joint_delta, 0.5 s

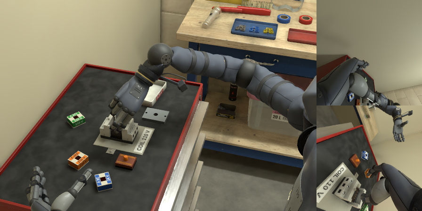R joints 78 48 -58 92 94 -68 -62, 623 -183 91, 53 1 -85, -1 100 0, 55, tips 15 12 125, 24 82 126, 7 82 126, -10 40 66, -21 39 60. L joints 45 50 -17 105 95 -42 84, 592 192 254, 12 -98 16, -97 -8 21, 96, tips 15 12 123, 21 -106 124, 4 -106 125, -13 -107 122, -28 -104 102. Torso joints 643. Camera 217 728 918, 24 -75 -61, -95 -30 0

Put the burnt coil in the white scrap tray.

R442520501472505546419493t500505500i500495500m500494500l500500500
